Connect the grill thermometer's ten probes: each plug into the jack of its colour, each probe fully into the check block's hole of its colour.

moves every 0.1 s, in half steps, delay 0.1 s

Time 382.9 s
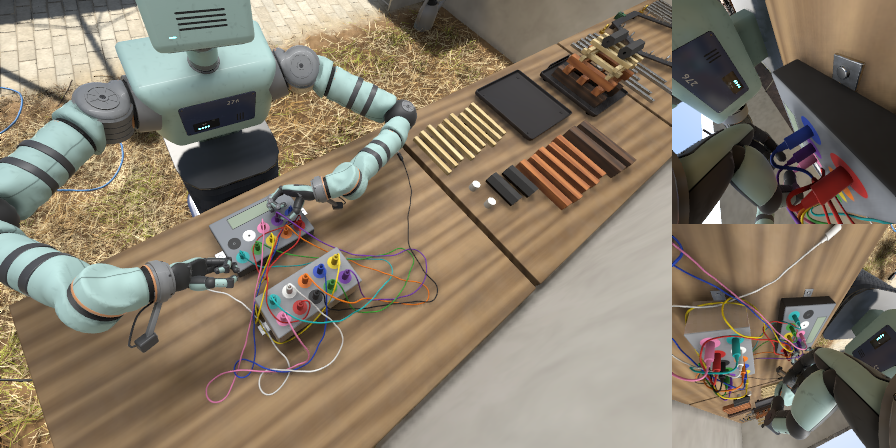C562 R475637294599511507488568573010t514523590i515556591m506536562e371627309 L484668342443536426580500440009t515476590i515446592m505464563e566651421

R474512518546516525500 L566466547519492497500
R476512519550518527500 L587482557534488496500
R478512517552520527500 L598498559544484494500
R478514515552520527500 L600508558553482493500
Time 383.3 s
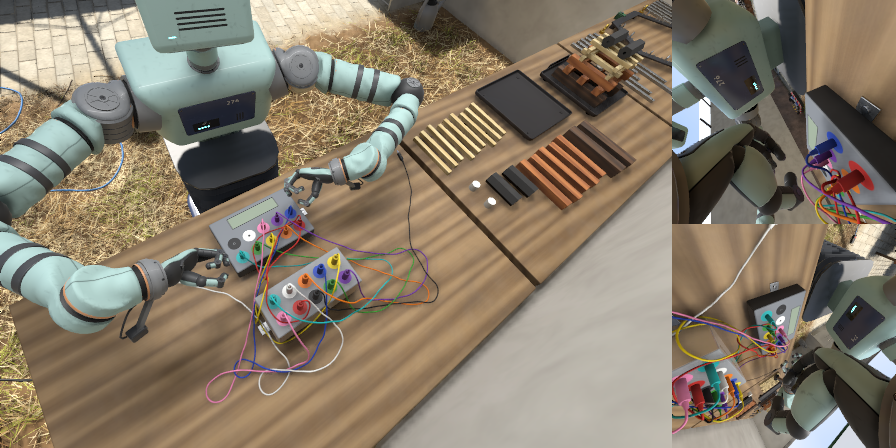C562 R470640297597526501489539591010t514523590i515556591m506536562e367627310 L497662351449548429583507445010t514477591i515445591m505464563e569640434

R477512513552518527500 L595510554557480491500
R479512512552518527500 L590512550558480490500
R479512512552520527500 L584512549559480491500
R479512512552520527500 L581514549559480491500
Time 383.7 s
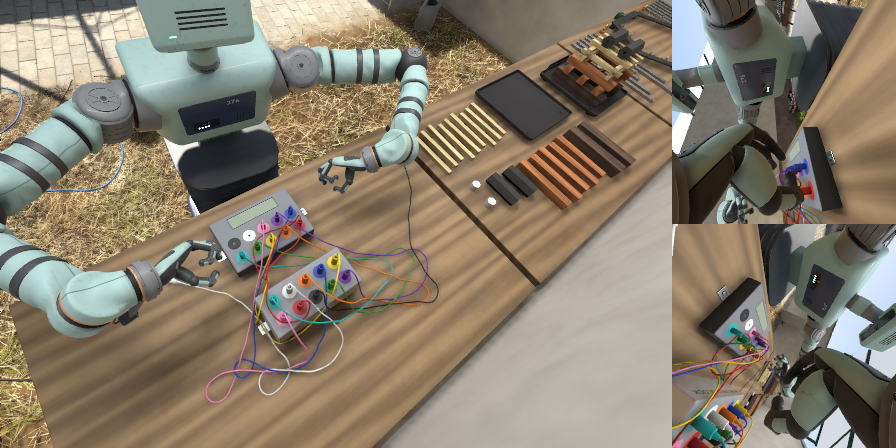C562 R465644300589546501500498600010t514523590i515556591m506536562e364628311 L519665364462577448591520464010t514477591i515445591m505464563e568629447

R479510512552520527500e491498504 L580514547560480488500
R481510511552518527500 L580516547560478488500
R481512511551518528500 L580516547561478490500
R482514512551520528500 L581518549559480491500
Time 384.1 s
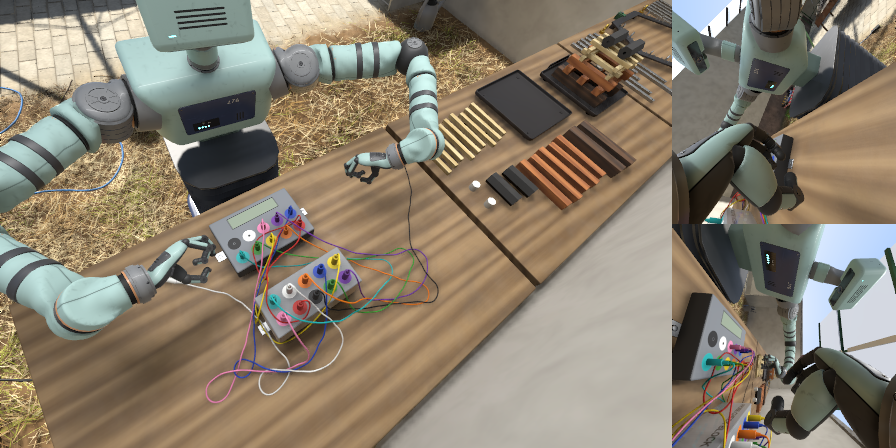C562 R460647302578562511519460590010t514523590i515556591m506536562e361628312 L538669375474595482596524489011t514477591i515445591m505464563e567625450

R479512512551520526500 L583518548558480490500
R479514512551520526500 L586520553560480488500
R479514512552520527500 L591522556560480488500
R477514513552518527500 L593526558557480491500
